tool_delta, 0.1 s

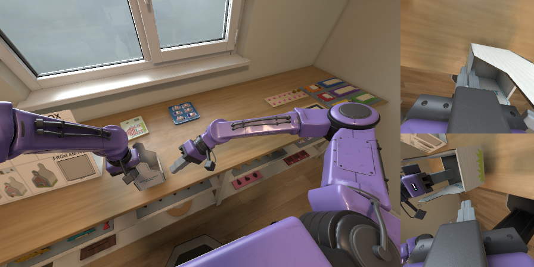R -95 486 256, -75 57 -34, 53 82 23, 0. L -250 524 248, -1 100 0, 91 1 40, 6. Base. Head -19 49. Camera 622, 0 75 66, 100 0 0

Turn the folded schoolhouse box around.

R500500500 L501500491500500500494 B500500500
